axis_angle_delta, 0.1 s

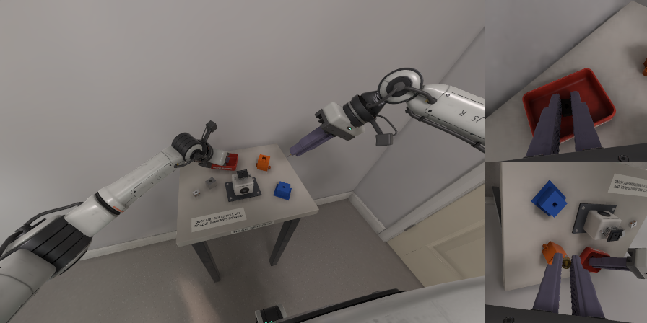R 488 -266 943, 32 48 -82, -9 87 48, 13. L 647 -50 807, 54 -39 -74, -59 -81 0, 15. Base. Camera 150 -18 1269, 70 -16 -70, -22 -98 0

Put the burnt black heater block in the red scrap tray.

right position: 0.0 0.0 0.0; gripper: 0.8
left position: 0.0 -0.1 -0.1; gripper: 3.0
base: 0.0 0.0 0.0
